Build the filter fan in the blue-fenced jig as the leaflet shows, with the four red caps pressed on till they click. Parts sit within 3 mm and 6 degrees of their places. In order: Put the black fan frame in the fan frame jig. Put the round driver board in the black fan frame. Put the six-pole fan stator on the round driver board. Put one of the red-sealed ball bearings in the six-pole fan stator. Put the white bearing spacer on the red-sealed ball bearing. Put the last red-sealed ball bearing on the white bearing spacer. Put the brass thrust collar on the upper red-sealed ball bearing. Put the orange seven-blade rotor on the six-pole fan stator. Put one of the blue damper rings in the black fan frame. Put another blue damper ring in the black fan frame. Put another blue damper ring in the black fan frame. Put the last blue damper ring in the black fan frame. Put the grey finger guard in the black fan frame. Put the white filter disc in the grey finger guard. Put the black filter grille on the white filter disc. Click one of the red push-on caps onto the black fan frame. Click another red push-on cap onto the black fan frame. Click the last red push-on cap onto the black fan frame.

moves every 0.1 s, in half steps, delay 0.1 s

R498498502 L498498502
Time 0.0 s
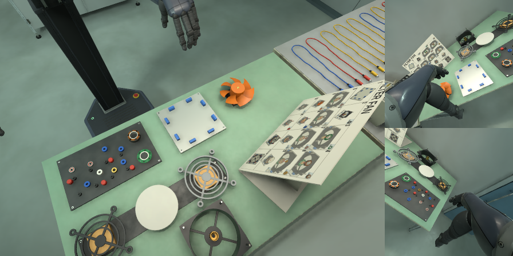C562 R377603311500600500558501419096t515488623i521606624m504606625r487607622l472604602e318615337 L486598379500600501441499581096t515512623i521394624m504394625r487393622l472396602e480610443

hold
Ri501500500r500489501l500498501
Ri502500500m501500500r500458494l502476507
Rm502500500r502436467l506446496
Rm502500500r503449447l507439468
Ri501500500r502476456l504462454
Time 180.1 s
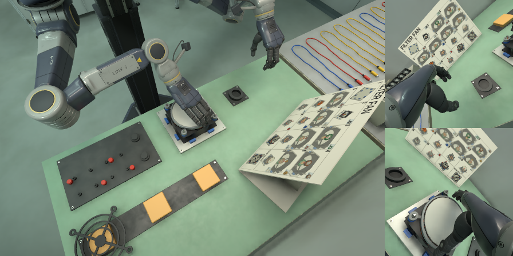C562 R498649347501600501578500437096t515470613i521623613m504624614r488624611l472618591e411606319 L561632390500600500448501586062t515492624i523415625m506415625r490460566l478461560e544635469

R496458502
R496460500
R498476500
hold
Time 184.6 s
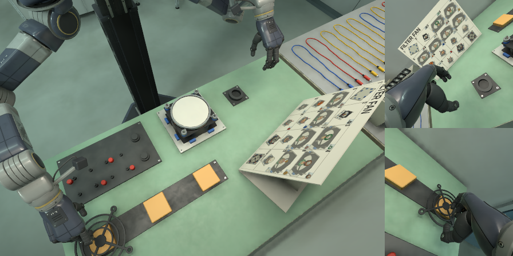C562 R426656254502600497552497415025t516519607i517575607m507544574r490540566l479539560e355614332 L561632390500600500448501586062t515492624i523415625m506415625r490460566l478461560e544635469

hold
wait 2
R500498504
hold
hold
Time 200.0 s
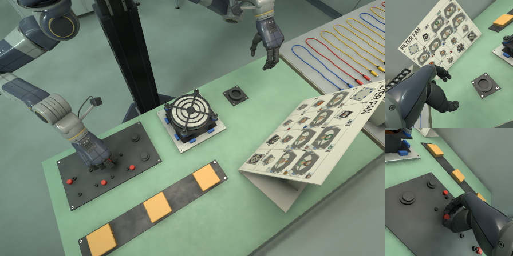C562 R428665306500600500572500431010t515534625i524559625m506558626r490540566l479539560e336619355 L561632390500600500448501586062t515492624i523415625m506415625r490460566l478461560e544635469

Rt501513495i499495498m500494497
Rt501511496i499494498r500500497l501501497
Rt500510497r500500497
Rl501500498
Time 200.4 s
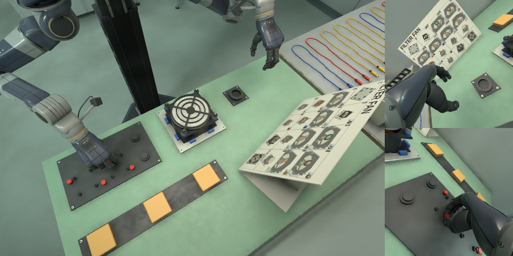C562 R428665306500600500572500431008t516537624i524560625m506559625r490540563l479539557e336619355 L561632390500600500448501586062t515492624i523415625m506415625r490460566l478461560e544635469

Rr500500497l500500498
hold
Rr500501497l500500498
hold
Rt501511497r500501498l500501498
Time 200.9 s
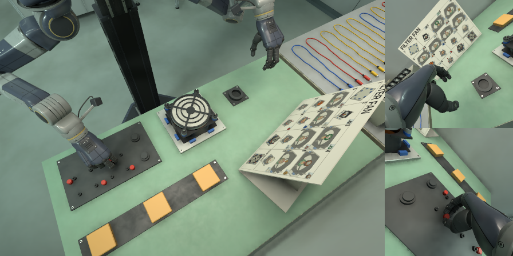C562 R428665306500600500572500431008t516536624i524560625m506558625r490541559l479540553e336619355 L561632390500600500448501586062t515492624i523415625m506415625r490460566l478461560e544635469

hold
Rr499501498
hold
R500492500r500501499l500501499
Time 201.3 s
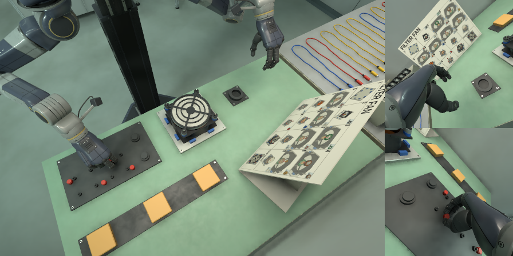C562 R428665306500600500572500431008t516536624i524560625m506558625r490542557l478541552e336619355 L561632390500600500448501586062t515492624i523415625m506415625r490460566l478461560e544635469

R500480502e500482490
R502462504
R504446504
R514442506500498500500
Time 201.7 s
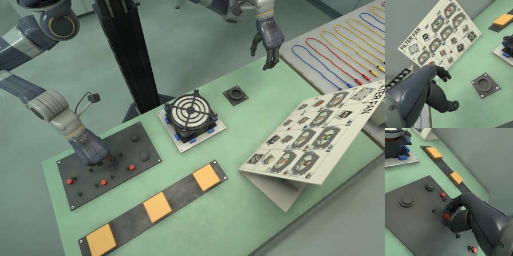C562 R428659306500600500572500431008t516536624i524560625m506558625r490542556l478542551e336616353 L561632390500600500448501586062t515492624i523415625m506415625r490460566l478461560e544635469

R524444510
R536450516
R546456520500498500500e530468452
R558462526
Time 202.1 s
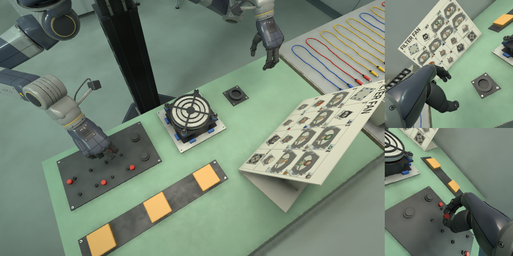C562 R433648308500600500573500431008t516536624i524560625m506558625r490542556l478542551e339610346 L561632390500600500448501586062t515492624i523415625m506415625r490460566l478461560e544635469

R568468530500498500500
R578472534500498500500
R586478536500498500500e582476432
R594484538500496500500e596472434
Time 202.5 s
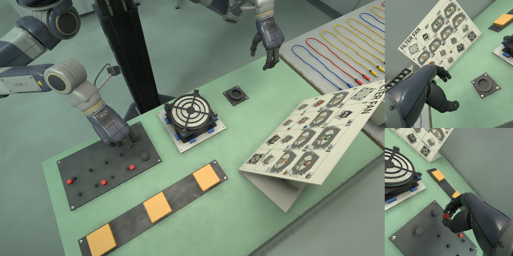C562 R451640315500600500574500433008t516536624i524560625m506558625r490542556l478542551e351604333 L561632390500600500448501586062t515492624i523415625m506415625r490460566l478461560e544635469

R598488540e610480442
R600492542500498500500e614486452
R600498542500498498500e618486466
R598500542500496498500e618488478
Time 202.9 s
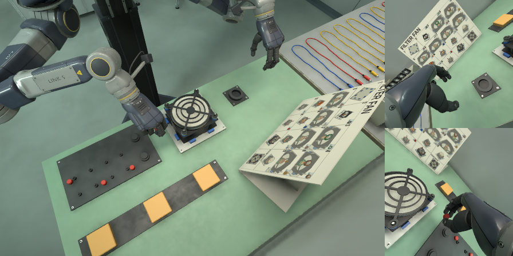C562 R470638322499600500575501434008t516536624i524560625m506558625r490542556l478542551e375599320 L561632390500600500448501586062t515492624i523415625m506415625r490460566l478461560e544635469

R598500542e618490488
R598500542498498498500e612496496
R598500542498496500500e612492506
R596500540e604496514
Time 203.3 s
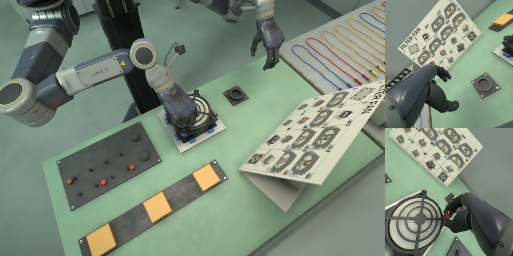C562 R496639332500600500577500436008t516536624i524560625m506558625r490542556l478542551e401597317 L561632390500600500448501586062t515492624i523415625m506415625r490460566l478461560e544635469

R590502538500498498500e596500522
R574504534e576496522
R556506524
R532510514500498498500
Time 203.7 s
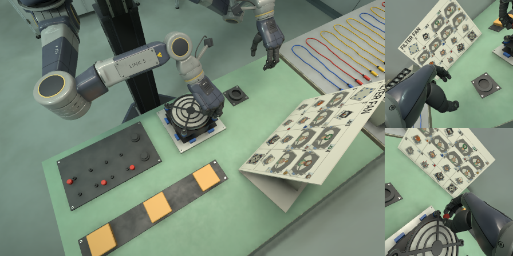C562 R515640340499600500578500437008t516536624i524560625m506558625r490542556l478542551e422596321 L561632391500600500448501586062t515492624i523415625m506415625r490460566l478461560e544635469

R512514506
R502510502
hold
hold
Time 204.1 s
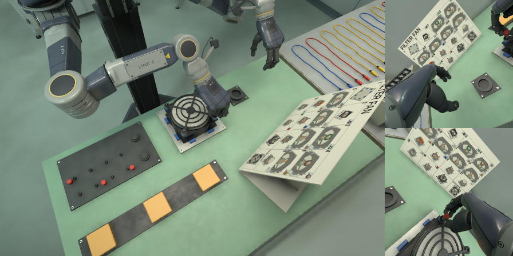C562 R518642341500600500578500438008t516536624i524560625m506558625r490542556l478542551e427597323 L561632390500600500448501586062t515492624i523415625m506415625r490460566l478461560e544635469

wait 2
R496498500
hold
R496498500
R496498500
hold
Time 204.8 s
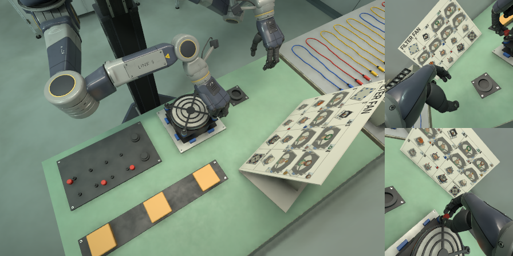C562 R518642341500600500578500438008t516536624i524560625m506558625r490542556l478542551e426597323 L561632390500600500448501586062t515492624i523415625m506415625r490460566l478461560e544635469

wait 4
R496506500t502516494i498491497m499492497r499501500
R494512502t502519492i498490496m499491496
R496516502i498489496m499491496
R496516500m500491496
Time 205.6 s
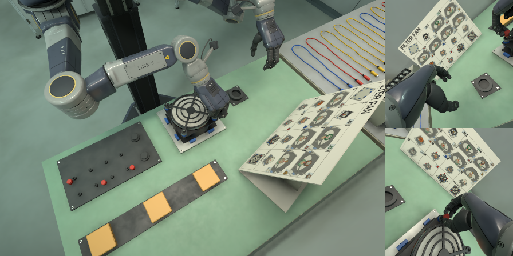C562 R518643341500600500578500438007t516537624i524559625m506558625r490543556l478542551e426598323 L561632390500600500448501586062t515492624i523415625m506415625r490460566l478461560e544635469

R496514500t501518493
R498510500
R498514502
R498518502
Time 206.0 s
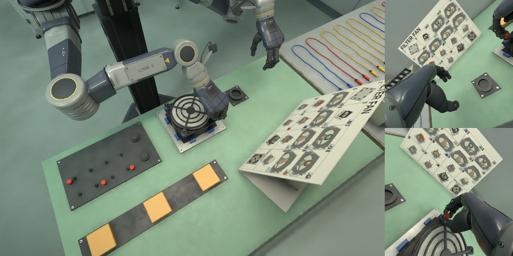C562 R518646341500600500578500438006t516537624i524559625m506557624r490543556l478542551e426600323 L561632391500600500448501586062t515492624i523415625m506415625r490460566l478461560e544635469

R498518502
R498520500
R498512500t501519493i498491497
R496504500e500496500
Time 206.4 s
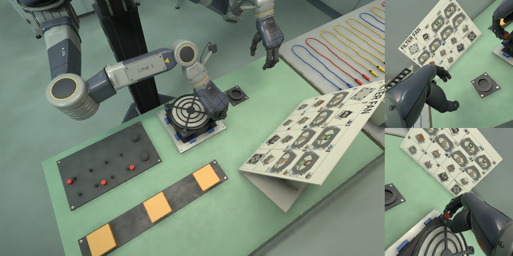C562 R518646341501600499578499438006t516537623i524559625m506557624r490543556l478542551e426600323 L561632391500600499448501586062t515492624i523415625m506415625r490460566l478461560e544635469

R496496500e502488500
R496490502
R496490502
R498490502t501517494i498491497
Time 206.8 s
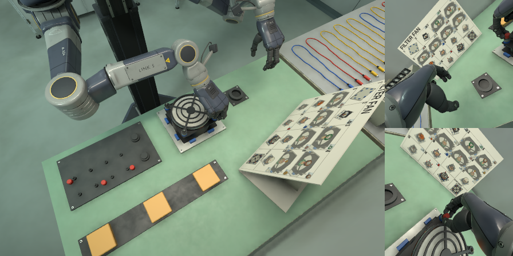C562 R518646341500600500578500438006t516538624i525560625m506557625r490543556l478542551e426599323 L561632390500600500448500586062t515492624i523415625m506415625r490460566l478461560e544635469

Rt501519492i497490496m499490495
hold
Ri498490497
Rt502520492
hold
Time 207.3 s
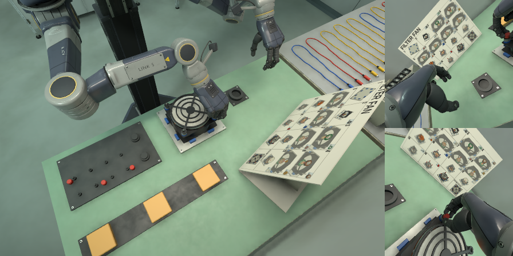C562 R518645341500600500578500438006t515537624i524559625m505557625r490543556l478542551e426598323 L561632390500600500448501586062t515492624i523415625m506415625r490460566l478461560e544635469

R498496500
Rt501515495i498493498m500494497
R498500500t500505498i499498499m500498499
R498502500t500499500i500501500m500501500
Rt500498500i500502500m500502500
Rt500497500i500503500m500503500
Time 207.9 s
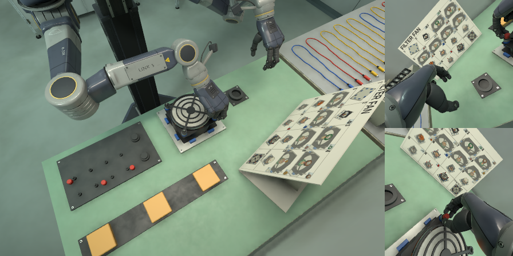C562 R518645341500600500578500438009t515535624i524561626m505558625r490543556l478542551e426599323 L561632390500600500448501586062t515492624i523415625m506415625r490460566l478461560e544635469

Rt500496500i500504500m500504500
R496500502t500495500i500505500m500506500r500498503l500498504
Ri500502500m501505500r501497504l500499503
Rt500497500r500498507l501498506
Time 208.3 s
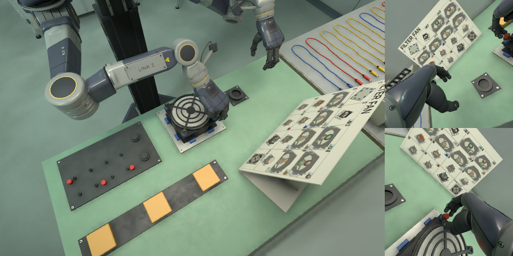C562 R518645341500600500578500438019t515531624i524565625m505563625r490542558l478541553e426599323 L561632391500600500448501586062t515492624i523415625m506415625r490460566l478461560e544635469

R498498500l501500503
R498484500r500500504l500500503
R496472500l500500502
R488472496r500500502
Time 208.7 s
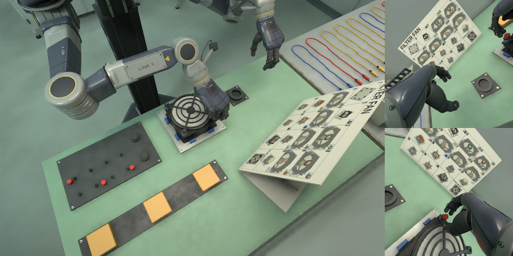C562 R518644341500600500578500438021t515529624i524565625m506565625r490540564l478540557e426598323 L561632390500600500448501586062t515492624i523415625m506415625r490460566l478461560e544635469

R476478490r500500502
R456486476l501500501
R434492462e432498478
R416494450e412500478
